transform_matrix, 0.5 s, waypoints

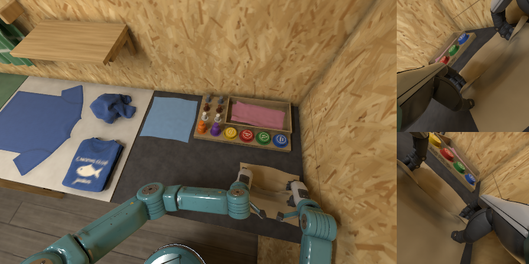R 687 -163 17, 4 -3 -100, 92 38 3, 36, tips 15 20 125, 21 71 125, 4 71 125. L 617 8 17, 3 2 -100, -96 -28 -4, 36, tips 15 -20 125, 21 -71 125, 4 -72 126. Base. Camera 401 13 781, 34 33 -88, 61 -79 -6
right matrix: -0.382 0.923 0.043 0.687 0.923 0.383 -0.030 -0.163 -0.044 0.028 -0.999 0.017; gripper: 0.036; thumb: 0.015 0.020 0.125; index: 0.021 0.071 0.125; middle: 0.004 0.071 0.125
left matrix: 0.285 -0.958 0.033 0.617 -0.959 -0.284 0.021 0.008 -0.011 -0.038 -0.999 0.017; gripper: 0.036; thumb: 0.015 -0.020 0.125; index: 0.021 -0.071 0.125; middle: 0.004 -0.072 0.126
base: 0.000 0.000 0.000

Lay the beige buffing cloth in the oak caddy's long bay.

right matrix: -0.382 0.923 0.050 0.687 0.923 0.384 -0.034 -0.163 -0.051 0.033 -0.998 0.017; gripper: 0.014; thumb: 0.015 0.033 0.124; index: 0.021 0.060 0.125; middle: 0.004 0.060 0.125
left gripper: 0.013; thumb: 0.015 -0.035 0.124; index: 0.021 -0.059 0.125; middle: 0.004 -0.060 0.125
